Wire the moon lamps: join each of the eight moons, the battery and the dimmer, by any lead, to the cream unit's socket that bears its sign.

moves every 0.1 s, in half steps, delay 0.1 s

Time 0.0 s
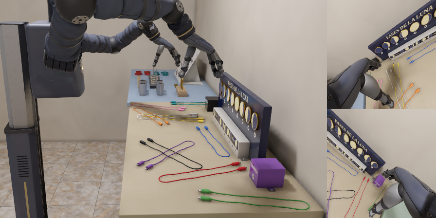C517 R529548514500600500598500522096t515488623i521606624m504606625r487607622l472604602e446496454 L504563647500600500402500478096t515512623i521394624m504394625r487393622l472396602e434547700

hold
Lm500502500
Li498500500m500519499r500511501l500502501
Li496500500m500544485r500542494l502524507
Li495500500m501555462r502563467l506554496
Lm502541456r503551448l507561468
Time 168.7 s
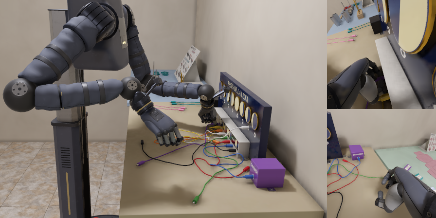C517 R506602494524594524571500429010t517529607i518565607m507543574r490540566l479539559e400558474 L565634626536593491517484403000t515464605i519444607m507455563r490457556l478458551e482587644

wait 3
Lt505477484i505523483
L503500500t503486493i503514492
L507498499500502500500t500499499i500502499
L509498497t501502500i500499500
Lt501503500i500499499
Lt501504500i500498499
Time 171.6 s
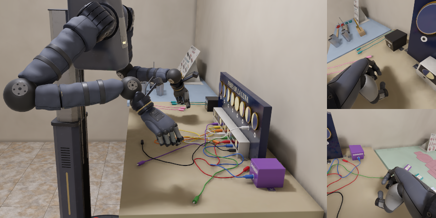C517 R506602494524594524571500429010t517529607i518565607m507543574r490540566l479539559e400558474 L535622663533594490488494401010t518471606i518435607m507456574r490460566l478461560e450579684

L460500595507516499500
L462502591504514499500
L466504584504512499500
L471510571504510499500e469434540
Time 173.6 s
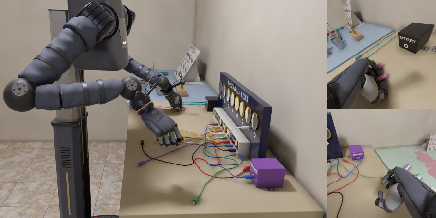C517 R506602495524594524571500429010t517529607i518565607m507543574r490540566l479539559e400558474 L528637693533594490472500404010t518471606i518435607m507456574r490460566l478461560e436561702

hold
hold
L501500501t500495500i501505500
Le505496506
L501500504i500505500
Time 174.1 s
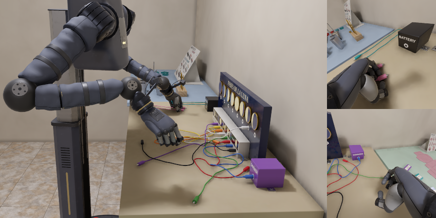C517 R506602495524594524571500429010t517529607i518565607m507543574r490540566l479539559e400558474 L528637693533594490472500404007t518469606i518438608m507456574r490460566l478461560e436561701

Li500505500
L500500503t500499500i500505500
Lt500503500i500501500
L500500500501500501500t501492495i502508495m500500499r500500499l501499498
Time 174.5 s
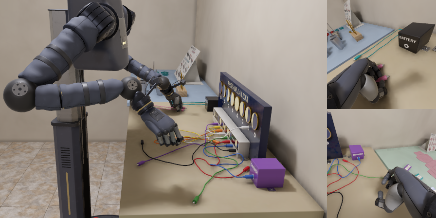C517 R506602495524594524571500429010t517529607i518565607m507543574r490540566l479539559e400559474 L528637693533594490472500404003t518467607i518442608m507456574r490460566l478461560e436561702

L500498500t502482489i503516489m500500497r500500497
L500490500t503476484i505520484l501500497
L500478497t503478486m500500497r500500497l501500497
L503466483500498500500t503476485i504523483m500500497r500500497
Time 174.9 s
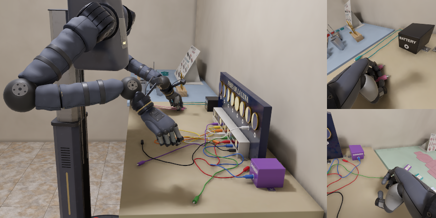C517 R506602495524594524571500429010t517529607i518565607m507543574r490540566l479539559e400559474 L528636693533594491472500404000t518465605i519443607m507456571r490460563l479461557e436560703

L508462468497494500500i505523483m500500497r500500497l501500498
L514468445496490501500m500500497r500500497l500500498e519528482
L519480424494488503500m500500497l500500498e531548463
L524490409494486503500i505523481m500500497r500499497l500500498e538566445
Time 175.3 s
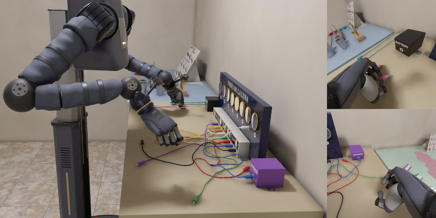C517 R506602495524594524571500429010t517529607i518565607m507543574r490540566l479539559e400559474 L530629684533594490478498403000t518464606i519443608m507456568r490460560l479461554e438562701

L524496403493482504500e543574429
L524500403493480504500m500500497l500499498e549570421
L526500402491482503500e551562417
L526500402491482503500m500499498r500499499e549554415
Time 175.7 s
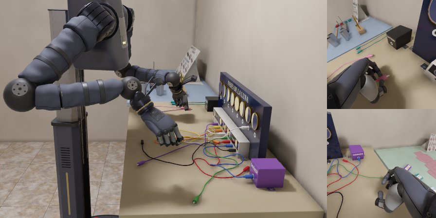C517 R506602495524594524571500429010t517529607i518565607m507543574r490540566l479539559e400558474 L535628663532594490491492401000t518464606i519443608m507456564r490459557l479460552e448577687

L524500406491482503500e549544415
L525502416493484501500r500499499l500499499e546532424
L528506427494488503500
L530512444496492501500
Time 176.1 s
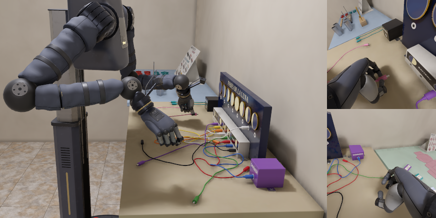C517 R506602494524594524571500429010t517529607i518565607m507543574r490540566l479539559e400559474 L541628643532594488504486401000t518464606i519443608m507455563r490458556l478459551e458587669

L529514461497494500500r499499499
L528514480
L523512492
L513508499497500500500
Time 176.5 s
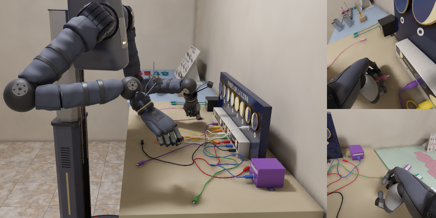C517 R506602494524594524571500429010t517529607i518565607m507543574r490540566l479539559e400559474 L548631636532594488508485401000t518464606i519443608m507455563r490458556l478459551e466589659

hold
L499500501500500500500
hold
hold
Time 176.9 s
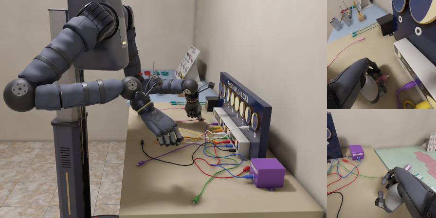C517 R506602495524594524571500429010t517529607i518565607m507543574r490540566l479539559e400558474 L548632636531594488508484402000t518464606i519443608m507455563r490457556l478459551e467589658

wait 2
L511504503500498500500
L523506504
L532508502501496501500
L537508504501496501500
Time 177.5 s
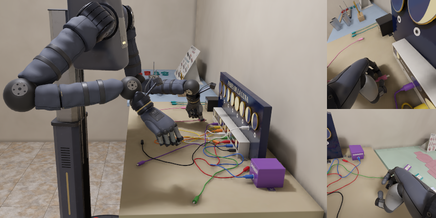C517 R506602495524594524571500429010t517529607i518565607m507543574r490540566l479539559e400558474 L551632636532594488509484402000t518464606i519443608m507455563r490457556l478459551e469589657

L535504502
L530502502500498500500
L524500502e523494498
L518500502
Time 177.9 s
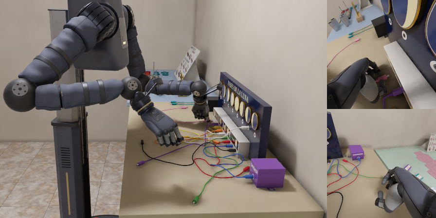C517 R506602495524594524571500429010t517529607i518565607m507543574r490540566l479539559e400558474 L558634637531594489511485402000t518464606i519443608m507455563r490457556l478459551e475588654

L513500502
L511500500t504477485i506524480r500499500
L511498500500498500500
L511498500500496500500
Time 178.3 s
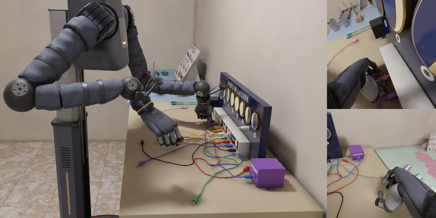C517 R506602495524594524571500429010t517529607i518565607m507543574r490540566l479539559e400559474 L562634637531594489511485402000t518464606i519443608m507455563r490457556l478459551e478588654

L514500500500494500500
L518498499500492500500
L521498502500492500500
L525500504500494500500
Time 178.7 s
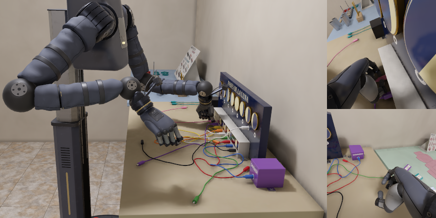C517 R506602494524594524571500429010t517529607i518565607m507543574r490540566l479539559e400559474 L563634637531595491516485402000t517464606i518443608m507455563r490457556l478459551e481587651

L528500504
L528498504
L528498504t506477484i506524481
L527498502
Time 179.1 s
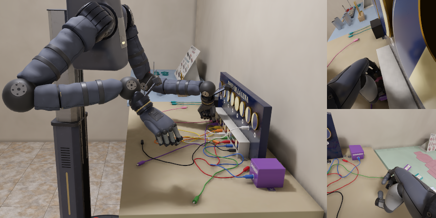C517 R506602494525594524571500429010t517529607i518565607m507543574r490540566l479539559e400559474 L565634637530595492519486403000t514464605i518442608m507455563r490457556l478459551e483586650

L521498502499502499500
L516498502499504499500
L507498502500506497500
L504498502500506497500
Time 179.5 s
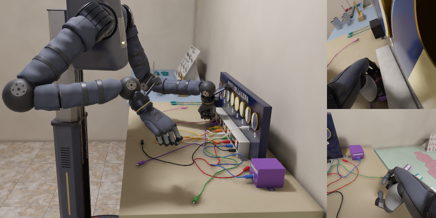C517 R506602495524594524571500429010t517529607i518565607m507543574r490540566l479539559e400559474 L565634637531595491518485403000t514463605i518442609m507455563r490457556l478459551e483586650

L503498500500504500500
hold
hold
L500500500
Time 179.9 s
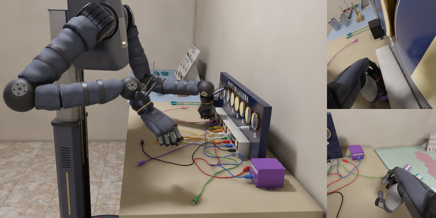C517 R506602495524594524571500429010t517529607i518565607m507543574r490540566l479539559e400559474 L565634637531594490515485402000t515463605i518442609m507455563r490457556l478459551e481587651

hold
hold
hold
L500500500
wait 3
Lt505478486i506523482
L503500500t502489494i502512493
L506500500t500501500i500501500
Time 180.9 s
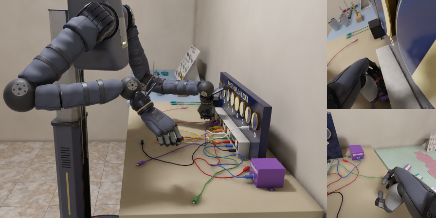C517 R506602495524594524571500429010t517529607i518565607m507543574r490540566l479539559e400559474 L565634637531594490514485402000t515463605i518443609m507455563r490457556l478459551e481587651

Lt500502500i500499500
L506500500t501503500i500497500
Lt501504501i500496499
Lt501507502i499493499m500501503r500502502l500501502
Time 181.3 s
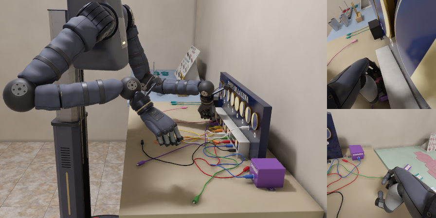C517 R506602495524594524571500429010t517529607i518565607m507543574r490540566l479539559e400559474 L566633637532594490515485402003t515466605i518441609m507455563r490457556l478459551e481587651

Lt501504500i499495499m500501506r500501504l500501503
Lt502503500r500502507l501502506
Li500501500m499500506l501500504
Li500501500m499500506r500500504l501500502
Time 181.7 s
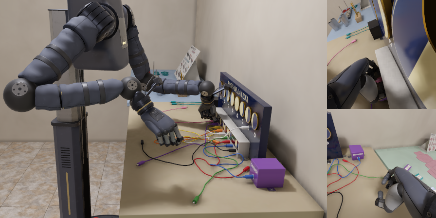C517 R506602495524594524571500429010t517529607i518565607m507543574r490540566l479539559e400559474 L566633637531594490515485402010t516471606i517435608m507456568r490458560l478460554e482587651

Lr500500502l500500502
Lt500500501m500500502r500500502
L494492500m500500501
L490480501r500500502l500500502
